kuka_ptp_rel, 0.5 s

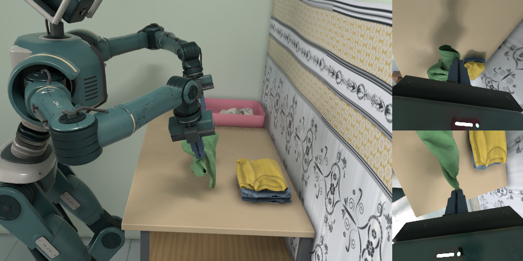R joints 88 68 -81 120 -89 73 -34, 441 -226 183, 28 30 -91, 96 -11 26, 3. L joints 100 42 -94 111 88 -72 -18, 472 99 184, 27 -23 -94, 96 5 27, 3. Torso joints 339. Base. Camera 344 -1238 646, 8 93 -37, 100 -6 6

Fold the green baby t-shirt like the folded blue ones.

R: PTP_REL {A1 -0.68, A2 0.32, A3 0.12, A4 -0.13, A5 0.75, A6 -1.28, A7 -0.89}
R: GRIP(0.0)
L: PTP_REL {A1 1.21, A2 1.55, A3 2.04, A4 0.87, A5 1.67, A6 -0.15, A7 -1.21}
L: GRIP(5.7)
